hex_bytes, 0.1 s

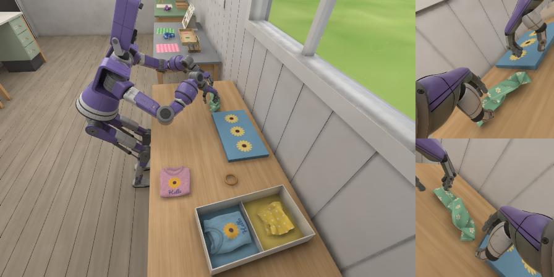R 40 735 1111, 0 100 0, 91 0 40, 43, tips 15 17 124, 21 76 125, 4 76 125, -13 77 122. L 17 740 1302, 24 97 -9, -93 26 28, 40, tips 15 -19 124, 21 -75 125, 4 -74 125, -12 -75 121. Base. Camera 841, 3 70 71, 100 -4 0

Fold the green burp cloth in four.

8008008008008008008B18008008008008008008008008008008008008317FA82087980E82C947800800800800800800800800800800800800800800800
